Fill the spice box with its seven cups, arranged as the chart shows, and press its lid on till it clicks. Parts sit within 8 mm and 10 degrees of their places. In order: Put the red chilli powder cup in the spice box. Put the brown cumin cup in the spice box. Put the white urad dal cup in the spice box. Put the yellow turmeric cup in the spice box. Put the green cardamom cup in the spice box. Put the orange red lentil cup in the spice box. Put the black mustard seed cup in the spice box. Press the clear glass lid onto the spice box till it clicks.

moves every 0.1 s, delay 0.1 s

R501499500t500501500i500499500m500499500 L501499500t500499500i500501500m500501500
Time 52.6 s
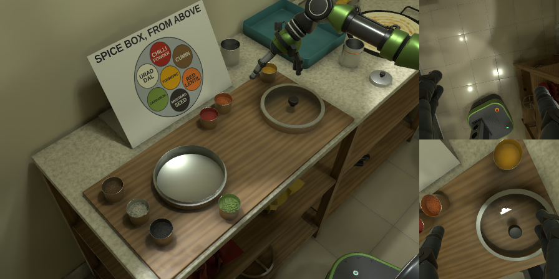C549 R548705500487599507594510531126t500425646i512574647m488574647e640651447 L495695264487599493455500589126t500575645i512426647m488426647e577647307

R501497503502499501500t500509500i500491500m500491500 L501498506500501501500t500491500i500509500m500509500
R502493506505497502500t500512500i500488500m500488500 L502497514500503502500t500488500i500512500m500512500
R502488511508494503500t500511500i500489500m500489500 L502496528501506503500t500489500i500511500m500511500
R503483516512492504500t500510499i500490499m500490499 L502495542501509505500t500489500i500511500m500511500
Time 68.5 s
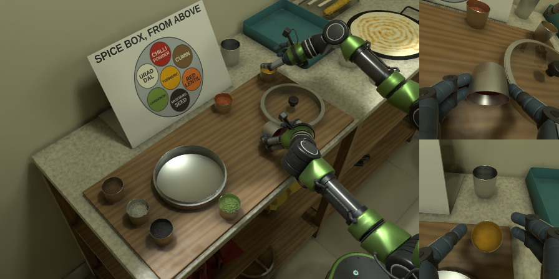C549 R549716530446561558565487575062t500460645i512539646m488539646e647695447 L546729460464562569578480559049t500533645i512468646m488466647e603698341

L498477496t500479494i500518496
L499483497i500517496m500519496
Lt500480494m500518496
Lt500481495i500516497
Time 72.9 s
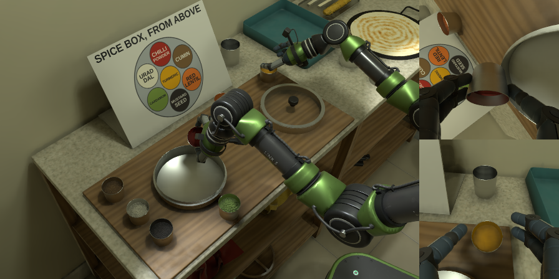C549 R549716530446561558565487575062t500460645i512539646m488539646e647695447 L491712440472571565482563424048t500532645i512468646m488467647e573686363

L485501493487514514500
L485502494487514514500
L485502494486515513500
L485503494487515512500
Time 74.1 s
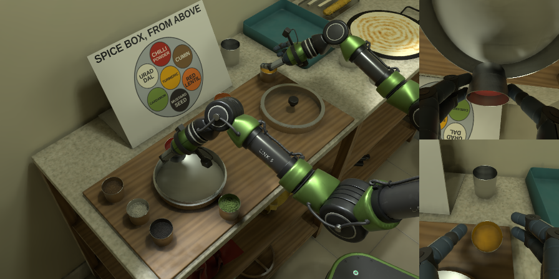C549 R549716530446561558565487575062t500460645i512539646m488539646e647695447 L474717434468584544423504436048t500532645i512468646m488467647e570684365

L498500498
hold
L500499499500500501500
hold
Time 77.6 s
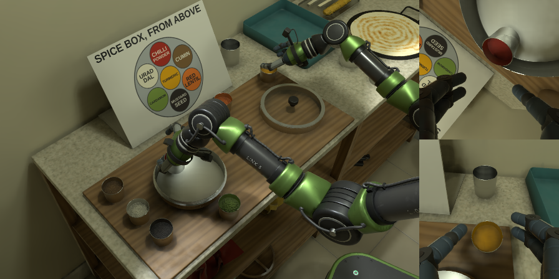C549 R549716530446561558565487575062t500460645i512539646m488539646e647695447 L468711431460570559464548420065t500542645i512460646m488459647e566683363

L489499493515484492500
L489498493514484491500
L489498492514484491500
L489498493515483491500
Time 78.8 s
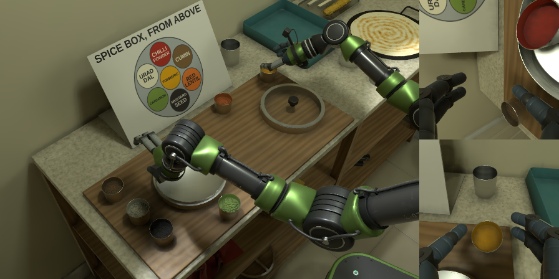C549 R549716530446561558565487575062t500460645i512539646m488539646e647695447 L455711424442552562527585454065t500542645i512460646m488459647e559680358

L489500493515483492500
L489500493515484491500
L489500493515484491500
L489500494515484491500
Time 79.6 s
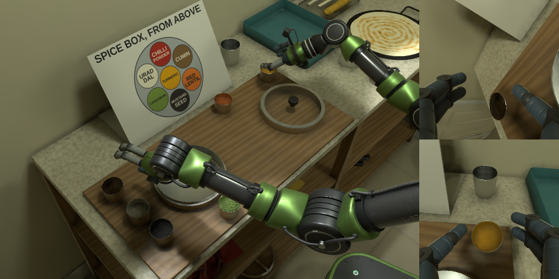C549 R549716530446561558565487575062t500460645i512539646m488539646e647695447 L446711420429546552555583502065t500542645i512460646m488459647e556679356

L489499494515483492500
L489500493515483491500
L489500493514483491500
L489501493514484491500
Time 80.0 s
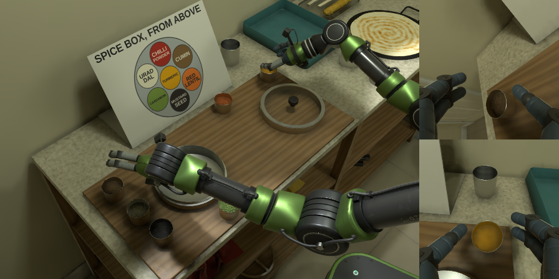C549 R549716530446561558565487575062t500460645i512539646m488539646e647695447 L442711418423545545561574528065t500542645i512460646m488459647e554678355

L490502494514484491500
L490502494515484491500
L490502495515483491500
L490502495514483491500
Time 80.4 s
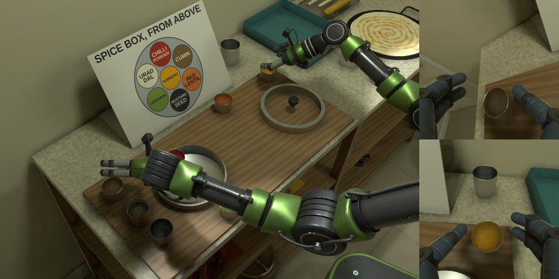C549 R549716530446561558565487575062t500460645i512539646m488539646e647695447 L438712416420547538560561552065t500542645i512460646m488459647e553677354

L491503495514483491500
L492503495514483492500
L494504496514483492500
L495503497514483492500
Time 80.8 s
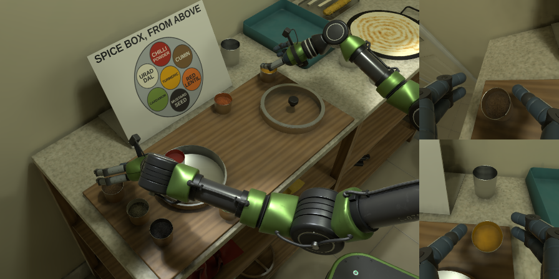C549 R549716530446561558565487575062t500460645i512539646m488539646e647695447 L434714414419551529553544573065t500542645i512460646m488459647e551676354

L496503498514484491500
L497503498514484491500
L498503498514484491500
L498502498512486493500
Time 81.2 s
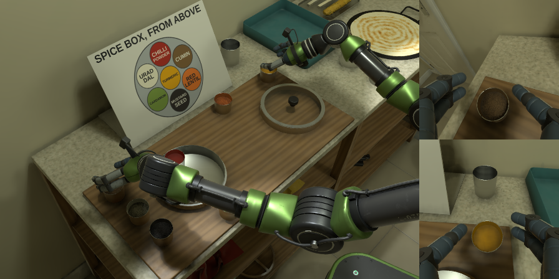C549 R549716530446561558565487575062t500460645i512539646m488539646e647695447 L432715413419555523543527586065t500542645i512460646m488459647e551676355

L499502498509489495500
L500500499506493497500
hold
hold
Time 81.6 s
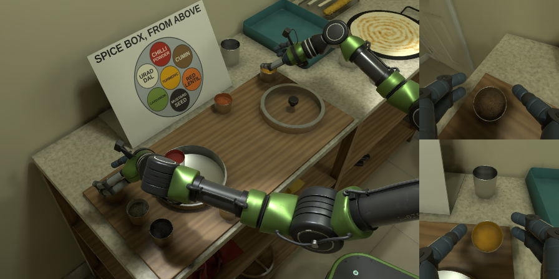C549 R549716530446561558565487575062t500460645i512539646m488539646e647695447 L432716413421559518531513594065t500542645i512460646m488459647e551676355

hold
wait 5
L502504500t500505500i500494500m500495500
L503510499
L504517499
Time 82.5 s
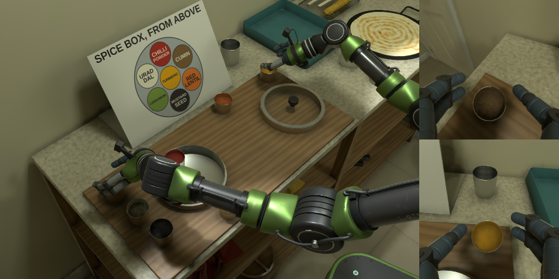C549 R549716530446561558565487575062t500460645i512539646m488539646e647695447 L432716413421559518530512594067t500543645i512459646m488459647e551676355

L504521499i500498500
L503521499
L503517499
L502509499
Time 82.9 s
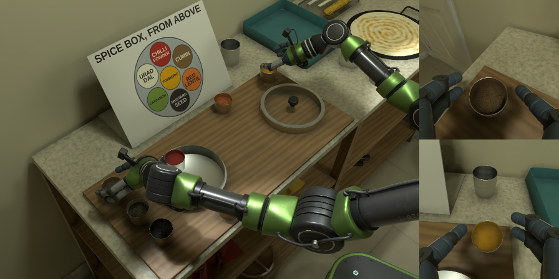C549 R549716530446561558565487575062t500460645i512539646m488539646e647695447 L432724413421559518530513594075t500547645i512454646m488455647e551676355

hold
hold
hold
L501500499t500495500i500504500m500504500
Lt500487500i500512500m500512500
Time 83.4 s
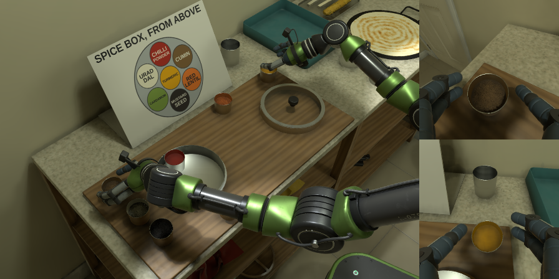C549 R549716530446561558565487575062t500460645i512539646m488539646e647695447 L433726413421559518530512594075t500547645i512454646m488455647e551676355

L501500500i500512500
Lt500499500i500501500m500501500
Lt500494499i500505499m500504499
L501498499t500487498i500510499m500510499
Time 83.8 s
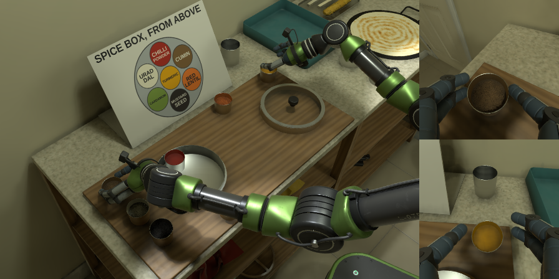C549 R549716530446561558565487575062t500460645i512539646m488539646e647695447 L433726413421559518530512594057t500537645i512463647m488463647e551676355

L501493499t500479495i500516497m500516497
L501487499t500483496i500513498m500515497
L501483499i500509498m500519496
L502482499t500492499i500501501m500516498
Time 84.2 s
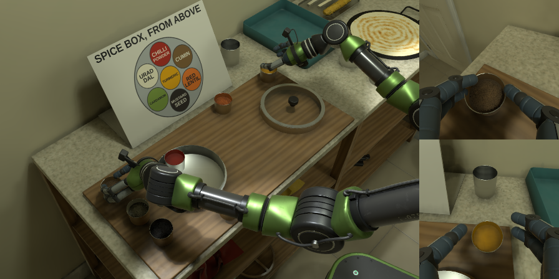C549 R549716530446561558565487575062t500460645i512539646m488539646e647695447 L433724413421559518530512594042t500529644i512477644m488462647e551676355

L502487499t500496500i500497501m500513498
Lt500498501i500494502m500511499
Lt500498500i500494501m500509499
Lt500498500i500495501m500508499
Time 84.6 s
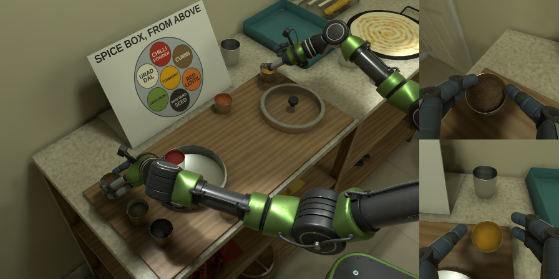C549 R549716530446561558565487575062t500460645i512539646m488539646e647695447 L433720413421559518530512594045t500531645i512475645m488463647e552677355

Lt500498500i500496501m500507500
L501497500t500499500i500496501m500506500
L501490500
L502482500m500505499
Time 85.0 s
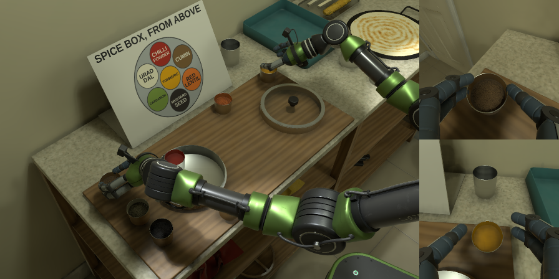C549 R549716530446561558565487575062t500460645i512539646m488539646e647695447 L433720413421559518530512594049t500533646i512470646m488464647e552677355

L507473502500501500500
L515468506t500496500i500501500m500507499
L530472514500503500500t500494499i500502499m500508499
L545481521500504500500t500493499i500503499
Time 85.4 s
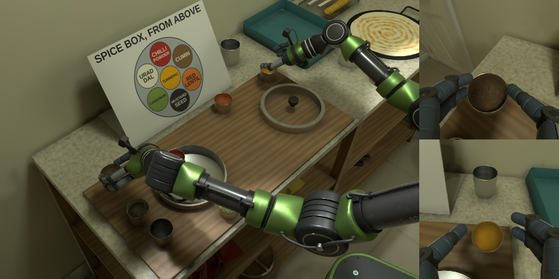C549 R549716530446561558565487575062t500460645i512539646m488539646e647695447 L436711414421559518531512594049t500533646i512469647m488464647e554678354

L554488526500505500500t500495499i500502500m500507499
L557492527500505500500t500496499i500499500m500506499
L557495527500505500500t500497499
L557499527500505500500t500498499i500498500m500505499
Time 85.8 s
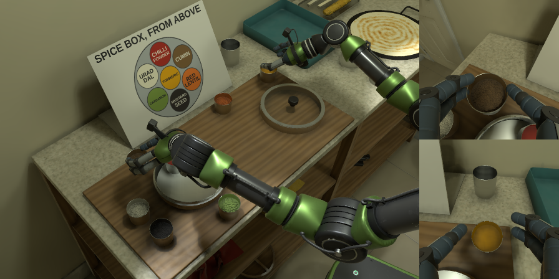C549 R549716530446561558565487575062t500460645i512539646m488539646e647695447 L454707423422559523537513592048t500533645i512471646m488464647e565685354

L557502528500505500500t500498500
L557505527500505500500t500495499i500501500m500507499
L555506526500505500500t500491499i500504500m500510499
L551507524500505500500t500490498i500505499m500511498
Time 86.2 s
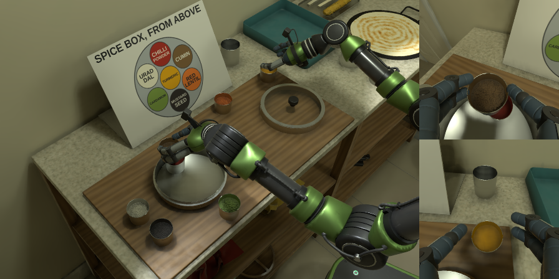C549 R549716530446561558565487575062t500460645i512539646m488539646e647695447 L474708432424559527542513590049t500533645i512470646m488464647e577691353

L541506519500504500500i500503499
L529504513500503500500t500495499i500500499m500509499
L516501507t500497500i500498501m500508499
L508500503t500498500i500496501m500507499
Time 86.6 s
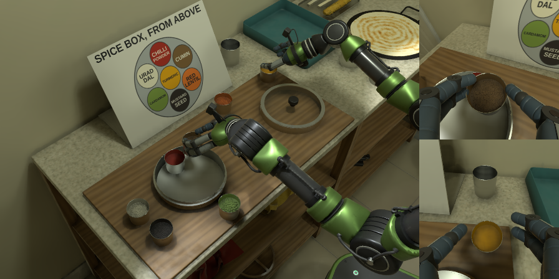C549 R549716530446561558565487575062t500460645i512539646m488539646e647695447 L486710438425559530546513588046t500531645i512474645m488464647e585693352

Lt500498500m500506499
Li500497500
Lt500498499m500505499
L500501498i500499500m500506499
L501507498t500495499i500502500m500508499
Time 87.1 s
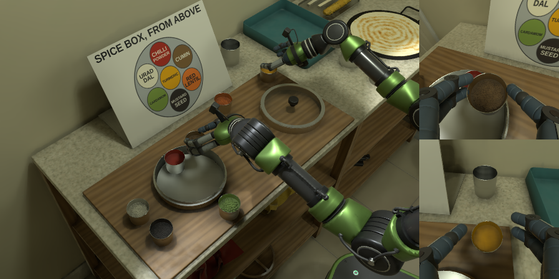C549 R549716530446561558565487575062t500460645i512539646m488539646e647695447 L488710439425559531546513588050t500533645i512469646m488464647e586694352

L502516497t500491499i500504500m500510499
L503526497t500488498i500507499m500512498
L502532498t500489498i500505499
L501531499t500493499i500501500m500510499
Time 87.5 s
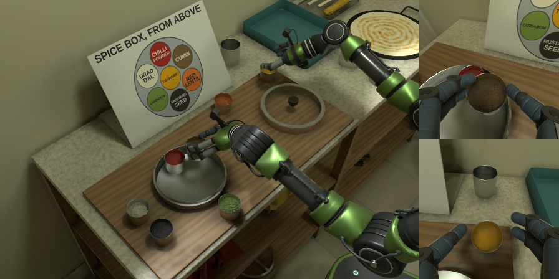C549 R549716530446561558565487575062t500460645i512539646m488539646e647695447 L489717439425559531546513588046t500531645i512474646m488464647e587694351

L501525499t500496499i500497500m500509499
L501515499t500498500i500496501m500508499
Li500496501m500507499
Lt500499500i500497501m500506499
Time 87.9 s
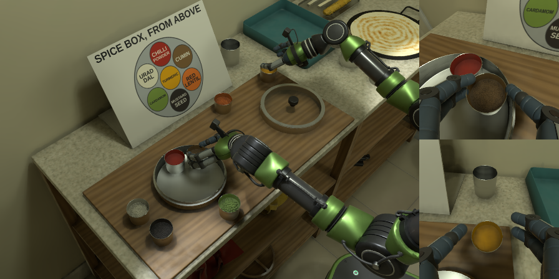C549 R549716530446561558565487575062t500460645i512539646m488539646e647695447 L489725439425559531546513588047t500532645i512473646m488463647e588694350

Li500497500
Lt500499500
Lt500499500i500499500m500504500
Li500501500m500501500
L501500499t500501500i500501500m500499500
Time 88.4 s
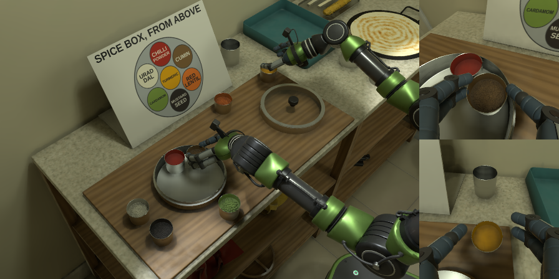C549 R549716530446561558565487575062t500460645i512539646m488539646e647695447 L489725439425559531546513588049t500532645i512469646m488464647e588694350

Lt500502500i500499500m500498500
L501499499t500504500i500497500m500497500
L501492499t500506500i500495500m500496500
L500484499t500509500i500492500m500496499
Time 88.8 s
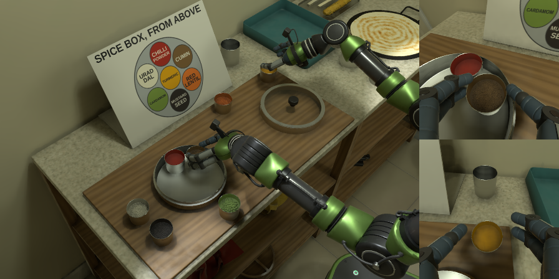C549 R549716530446561558565487575062t500460645i512539646m488539646e647695447 L489725439425559531546513588051t500533645i512469646m488461647e588694350

L498471496500501500500i500494500m500499499
L493464491500502500500t500503500m500502499
L483468478500506500500m500503500
L472477465500510500500
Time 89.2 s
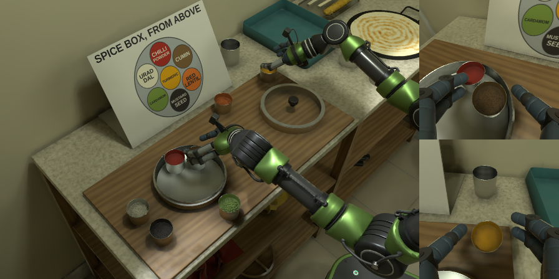C549 R549716530446561558565487575062t500460645i512539646m488539646e647695447 L488719438426559531547513587063t500541645i512462646m488458646e587694350

L464486455500512500500t500499500
L461491451500513500500
L460496450500513500500
L460500451500513500500
